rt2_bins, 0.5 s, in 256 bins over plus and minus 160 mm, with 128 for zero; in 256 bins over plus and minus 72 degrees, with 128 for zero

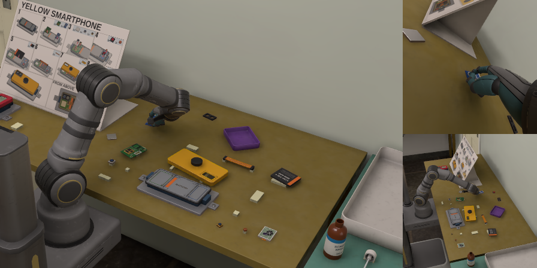R 510 2 2, 8 10 -99, 62 77 13, 0, tips 28 66 80, 24 91 102, 4 33 53. Base. Camera -825 -854 991, 75 40 -53, 50 -87 6

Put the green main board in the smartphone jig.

0 117 128 155 121 134 136 255 128 128 128 128 129 128 128 128 128 128 128 128
